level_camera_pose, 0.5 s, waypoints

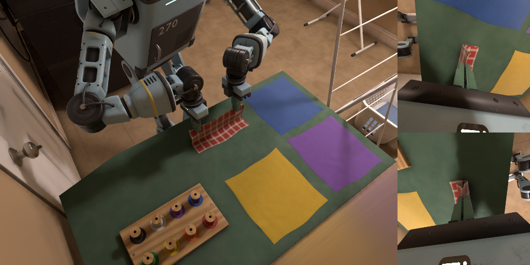R -6 763 566, 11 98 -14, -56 18 81, 2. L 146 764 668, 10 98 -16, 54 -19 -82, 2. Base. Camera 1645, 0 81 58, 100 0 0
R498691392511598486444518581002 L536691417510598484554481418002 B500500500

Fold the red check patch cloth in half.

R493699400519595474446532578000 L531700425517595473553468421002
